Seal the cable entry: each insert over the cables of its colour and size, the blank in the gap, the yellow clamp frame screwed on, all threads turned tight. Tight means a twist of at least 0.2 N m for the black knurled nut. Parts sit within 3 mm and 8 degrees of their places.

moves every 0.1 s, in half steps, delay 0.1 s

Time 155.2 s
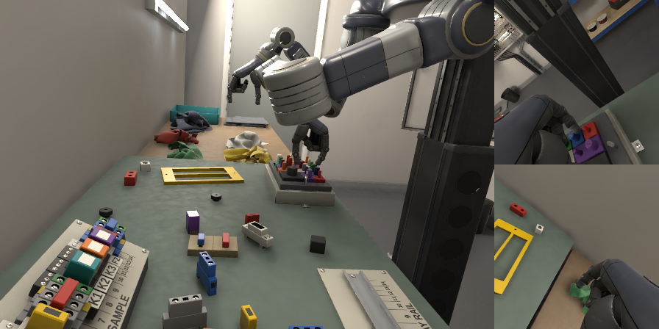C516 R496533540500600500400500492048t515503625i515587626m506543574r490540566l479539559e575529569 L544558464500600500402500481027t515484625i515428626m506457574r490460566l479461560e523512385

R437534428502496501500t500512500i500489500 L498490446500464500500t500495499e537500418
R437536430t500511500i500495500 L498490446500464500500
R436536432499498502500t500502500i500497500e437496480 L497490448500462500500
R434534431499496502500t501518497i502479495m500500498r500500498l500500499 L495490446500462500500
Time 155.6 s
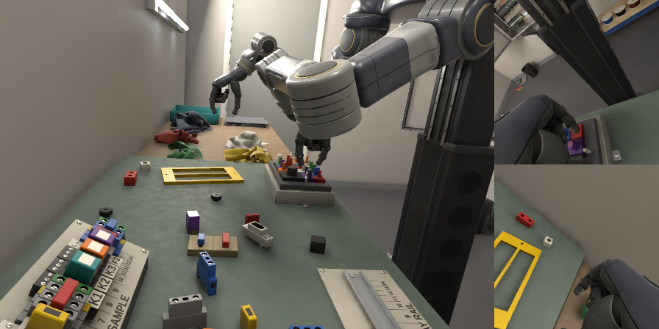C516 R481541524501600500401501490029t515516625i515576626m506543574r490540566l479539559e561529565 L543555452500600500411500455022t515479624i515428626m506457574r490460566l479461560e533513367

R434534431t500502500i500499500m500501500r499500500l500500501 L496490445500464500500
R434534431500498503500m500500501r500500501l500500501 L496490445500464500500
R436534432500496503500m500500501r500500501l500500501 L496490445500462500500e569496442
R436534432 L497490448500462500500
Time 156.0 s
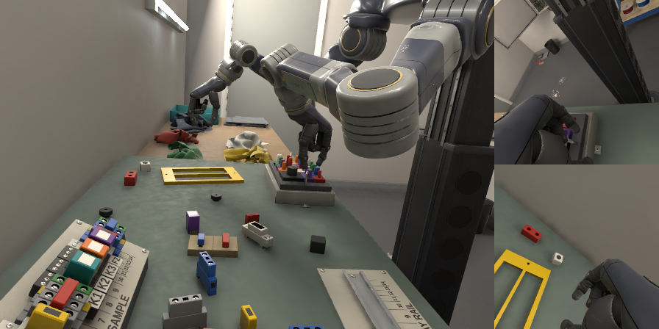C516 R466549509501600500401501487024t515520624i515573625m506544574r490540566l478539560e546528558 L542553440500600500427501431022t515479624i515428626m506457574r490460566l479461560e548513352

R434534431499498502500e437486458 L497490448500464500500
R433534432499496502500e439482454 L497490448497464500500
R435536434e441482448 L495490446497464500500
R435534434499496502500 L495490446500464500500
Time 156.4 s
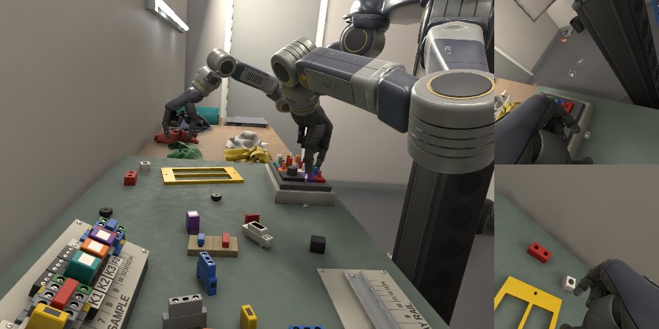C516 R453556496501600500401501484026t515518625i515575626m506544574r490540566l478539560e536525551 L540551430500600500446500416022t515479624i515428626m506457574r490460566l479461560e561513345

R433534432 L497490448500462500500
R433534432499498502500 L497490448500462500500
R435534434500498503500 L497490448500464500500
R444528445500496503500 L496490449500464500500e573490492
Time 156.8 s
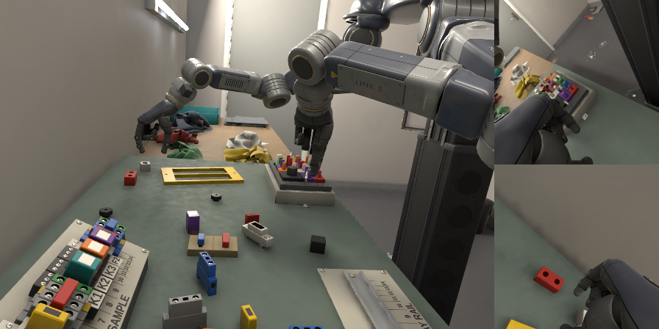C516 R438565481501600500402501482026t515518625i515575626m506544574r490540566l478539560e524521537 L539549418500600500472500404022t515479624i515428626m506457574r490460566l479461560e580512339

R455520456 L496490449498464499500
R474510475 L496492455498468499500
R490502493 L498494466499474502500
L500496480499484502500
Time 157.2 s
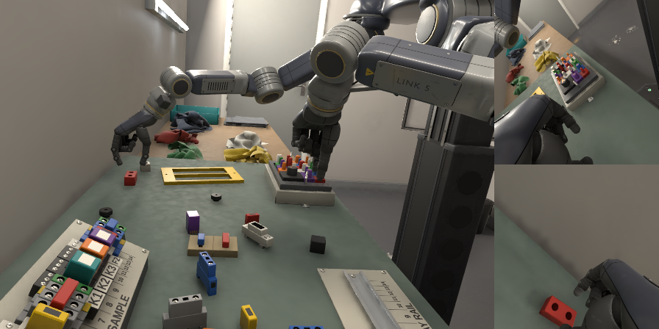C516 R428570471501600501402501480026t515518625i515575626m506544574r490540566l478539560e517517524 L538548407501600500499500400022t515479624i515428626m506457574r490460566l479461560e596511339

hold
hold
hold
hold
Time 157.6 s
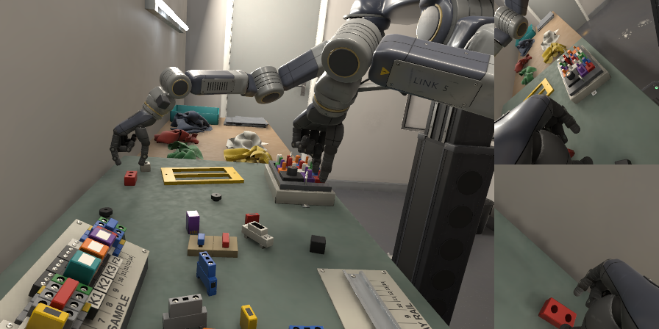C516 R428570471500600500402500480026t515518625i515575626m506544574r490540566l478539560e517517524 L537547404500600500506500400022t515479624i515428626m506457574r490460566l479461560e600511339

hold
L503498502
R504498505 L504498505
hold
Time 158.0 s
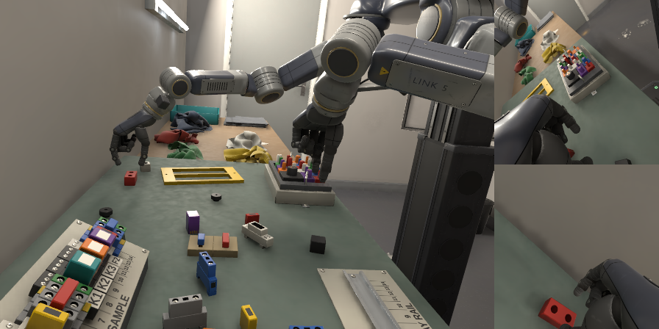C516 R428570471500600500402500480026t515518625i515575626m506544574r490540566l478539560e517517524 L537547404500600500506500400022t515479624i515428626m506457574r490460566l479461560e600511339

hold
hold
R503512500t500503500i500499500
R501526498500498500500t500508499i500493499m500500499r500500499l501500499
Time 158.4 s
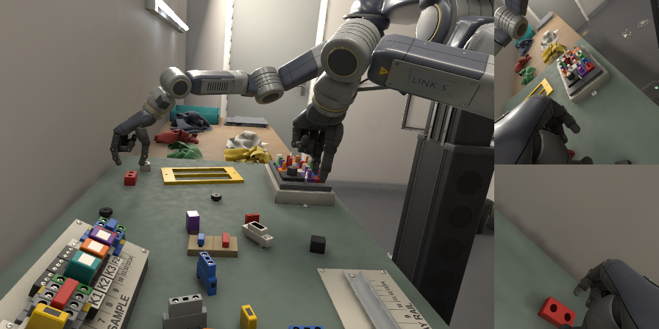C516 R428571471500600500402500480026t515518625i515575626m506544574r490540566l478539560e517518524 L537547405500600500506500400022t515479624i515428626m506457574r490460566l479461560e599511339

R503532500t500503500i500497500m501500500r500500499l501500500
R503528500t500506499i500494499m500500499l500500499
R502526501t500501500i500498500m500500501r500500501l500500501
R502522501t500503500i500496500l500500501
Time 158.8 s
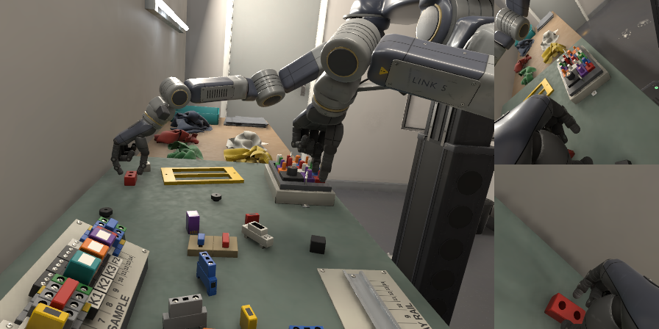C516 R428578471500600500402500479017t515525624i515569625m506543574r490540566l479539559e518519522 L537547405500600500506500400022t515479624i515428626m506457574r490460566l479461560e599511339

R503514502t500503500i500497500l501500500
Ri500496500
Rt500504500i500496500l500500499
R502492501t499500500i499500500
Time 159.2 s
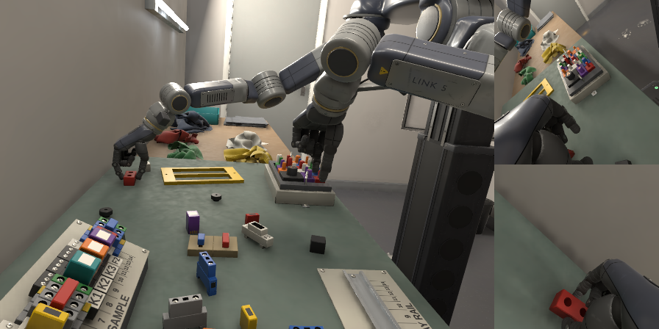C516 R428580471500600500402500479014t515526624i515567625m506543574r490540566l479539560e518520522 L537547405500600500506500400022t515479624i515428626m506457574r490460566l479461560e599511339

R503468502t501508498i501492498m500500498r500500498l500500499e493486510
R508446503500498500500t501516495i502484495m500500497r500500497l501500497e494482521
R521448506500486500500t502520493i503480493e503492532
R536466509498472499500t502519494m500500497r500500497
